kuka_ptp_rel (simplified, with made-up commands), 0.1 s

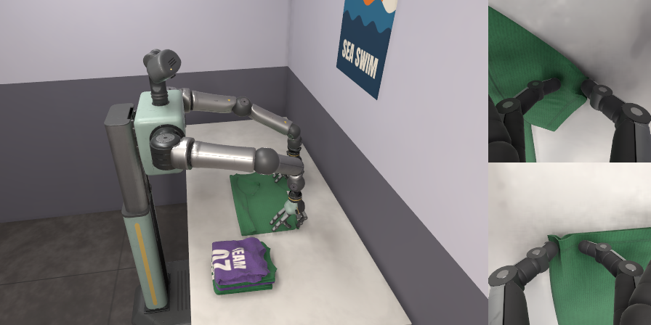R joints 89 19 -125 75 -58 6 -31, 585 -176 817, 0 -5 -100, -100 1 0, 23, tips 0 -23 143, 23 99 132, 0 18 144, -23 99 132. L joints 82 7 -126 36 -59 23 -52, 682 188 817, 1 0 -100, 100 -1 1, 23, tips 0 23 143, 23 -99 133, 0 -18 144, -23 -98 133. Torso joints 788. Base. Camera 184 -1334 1939, 13 83 -54, 99 -16 -1

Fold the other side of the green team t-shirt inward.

R: PTP_REL {A1 0.00, A2 0.31, A3 0.02, A4 0.53, A5 0.05, A6 -0.30, A7 0.15}
R: GRIP(10.4)
R: SET_thumb({thumb_x 0.0, thumb_y 2.7, thumb_z -0.2})
R: SET_index({index_x 0.0, index_y -2.8, index_z 2.3})
R: SET_middle({middle_x 0.0, middle_y -1.7, middle_z 0.5})
R: SET_ring({ring_x 0.0, ring_y -1.5, ring_z 1.3})
L: PTP_REL {A1 0.16, A2 0.37, A3 0.35, A4 0.80, A5 -0.09, A6 -0.51, A7 0.19}
L: GRIP(10.6)
L: SET_index({index_x 0.0, index_y 1.5, index_z 2.1})
L: SET_ring({ring_x 0.0, ring_y 1.3, ring_z 1.1})
